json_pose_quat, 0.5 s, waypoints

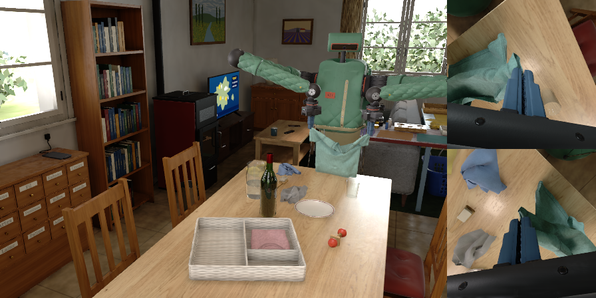R 488 -81 288, 0 0 -100, -81 59 0, 2. L 487 245 288, 0 0 -100, 70 71 0, 2. Base. Camera 2613 394 811, -86 -42 -30, -44 90 0
{"right": {"position": [0.488, -0.081, 0.288], "rotation": [0.001, -0.451, 0.893, 0.001], "gripper": 0.002}, "left": {"position": [0.487, 0.245, 0.288], "rotation": [0.001, -0.381, -0.925, 0.001], "gripper": 0.002}, "base": [0.000, 0.000, 0.000]}

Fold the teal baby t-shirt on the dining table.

{"right": {"position": [0.496, -0.088, 0.391], "rotation": [-0.002, -0.495, 0.869, -0.002], "gripper": 0.000}, "left": {"position": [0.495, 0.241, 0.390], "rotation": [-0.001, -0.399, -0.917, 0.002], "gripper": 0.000}}
